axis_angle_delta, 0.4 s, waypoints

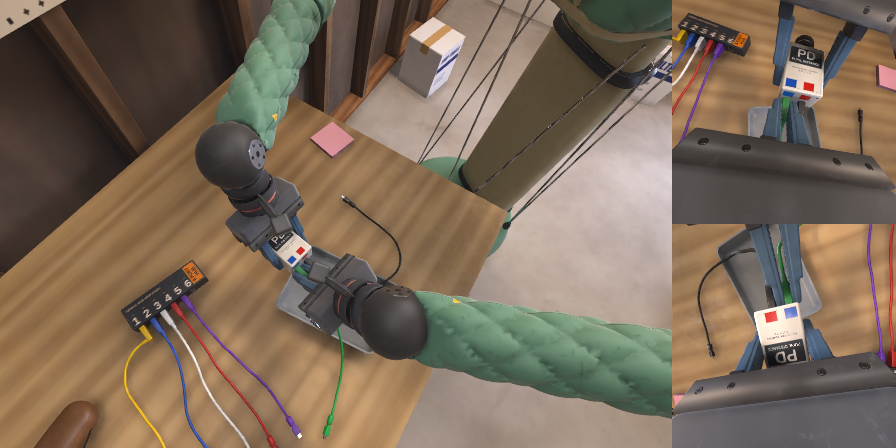R 822 257 117, -19 37 -91, 89 46 0, 50. L 813 308 115, 34 -68 -65, -89 -45 0, 9. Camera 865 488 696, -22 -38 -90, -92 38 6

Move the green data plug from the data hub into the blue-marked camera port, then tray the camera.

right position: -0.2 0.3 0.1; rotation: 0.74 0.36 0.56 0.7; gripper: 4.0
left position: -0.4 0.5 0.1; rotation: 0.94 0.35 0.00 1.0; gripper: 0.0
